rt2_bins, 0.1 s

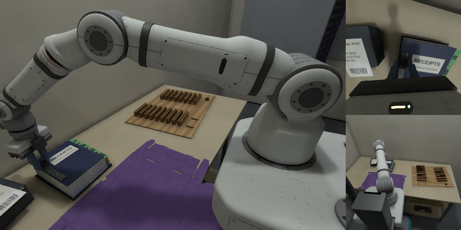R 740 239 88, 1 0 -100, 23 -97 0, 24. Base. Camera 123 434 535, 40 -76 -51, -89 -45 -3

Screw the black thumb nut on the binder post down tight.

0 128 128 128 128 129 88 210 128 128 128
